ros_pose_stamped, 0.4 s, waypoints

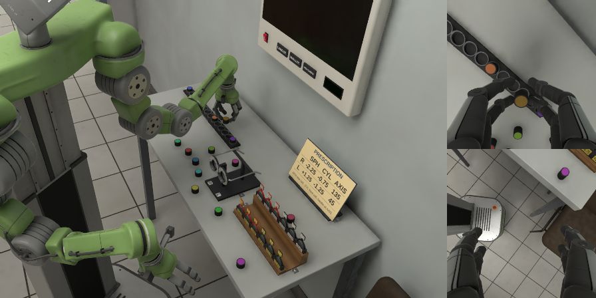R 384 -40 105, 4 31 -95, 99 12 9, 126, tips 18 -74 147, 18 74 147, -18 74 147, -18 -74 147. L 130 719 79, -2 12 -99, 99 16 0, 20, tips 18 18 146, 18 -18 146, -18 -19 147, -18 19 147. Base. Camera 812 -545 1100, -37 67 -64, 86 50 3
right_pose: {position: {x: 0.3836, y: -0.0405, z: 0.1051}, orientation: {x: -0.650, y: -0.743, z: -0.133, w: 0.087}}
right_gripper: {position: 0.1261}
right_thumb: {thumb_x: 0.0184, thumb_y: -0.0738, thumb_z: 0.1467}
right_index: {index_x: 0.0184, index_y: 0.0736, index_z: 0.1467}
right_middle: {middle_x: -0.0184, middle_y: 0.0736, middle_z: 0.1467}
right_ring: {ring_x: -0.0184, ring_y: -0.0736, ring_z: 0.1467}
left_pose: {position: {x: 0.1301, y: 0.7191, z: 0.0787}, orientation: {x: -0.648, y: -0.759, z: -0.042, w: 0.046}}
left_gripper: {position: 0.0200}
left_thumb: {thumb_x: 0.0184, thumb_y: 0.0180, thumb_z: 0.1465}
left_index: {index_x: 0.0184, index_y: -0.0181, index_z: 0.1463}
left_middle: {middle_x: -0.0184, middle_y: -0.0192, middle_z: 0.1470}
left_ring: {ring_x: -0.0184, ring_y: 0.0192, ring_z: 0.1468}
base: {forward: 0.0000, left: 0.0000, turn_left: 0.000}

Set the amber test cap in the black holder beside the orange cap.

right_pose: {position: {x: 0.3832, y: -0.0404, z: 0.1053}, orientation: {x: -0.650, y: -0.743, z: -0.134, w: 0.086}}
left_pose: {position: {x: 0.0456, y: 0.7626, z: 0.0743}, orientation: {x: -0.573, y: -0.818, z: -0.025, w: 0.034}}
left_gripper: {position: 0.0204}
left_thumb: {thumb_x: 0.0184, thumb_y: 0.0181, thumb_z: 0.1465}
left_index: {index_x: 0.0184, index_y: -0.0184, index_z: 0.1464}
left_middle: {middle_x: -0.0184, middle_y: -0.0099, middle_z: 0.1439}
left_ring: {ring_x: -0.0184, ring_y: 0.0083, ring_z: 0.1438}
base: {forward: 0.0000, left: -0.0002, turn_left: 0.000}
